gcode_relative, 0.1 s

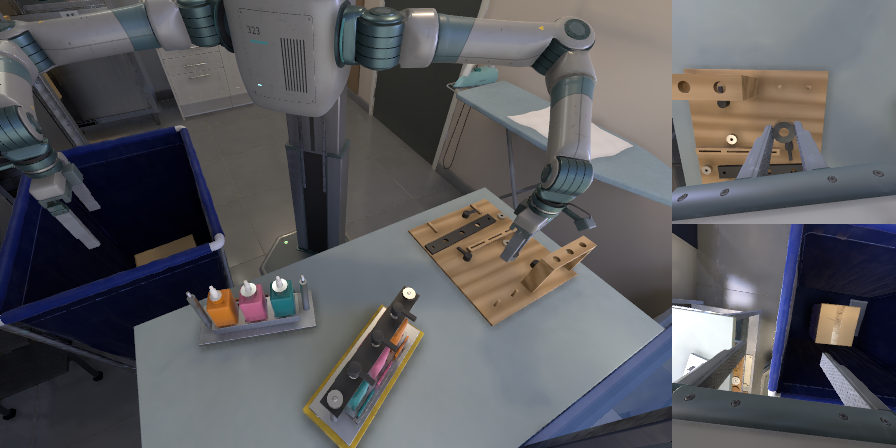R 565 -339 230, 0 0 -100, -70 -71 0, 128. L 251 689 141, 0 0 -100, 81 -59 0, 36. Base. Camera 865 381 789, -64 -20 -74, -30 95 1

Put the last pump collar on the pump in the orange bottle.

T2 G91 G1 X13.4 Y-17.5 Z10.1 A0.0 B0.0 C0.0 S30.0
